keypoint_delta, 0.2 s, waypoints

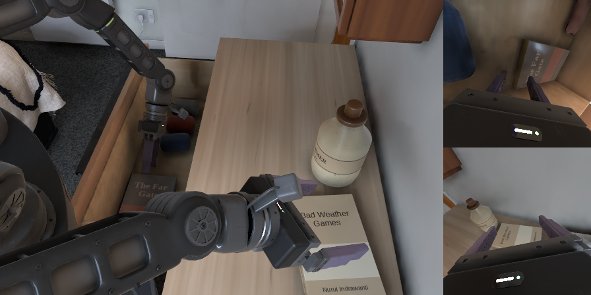R 156 489 306, 77 53 36, 43 0 -90, 110. L -226 900 748, -18 81 -56, -10 -58 -81, 54. Camera 944, -1 74 67, 100 1 0

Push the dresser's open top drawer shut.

R500500500 L505471502
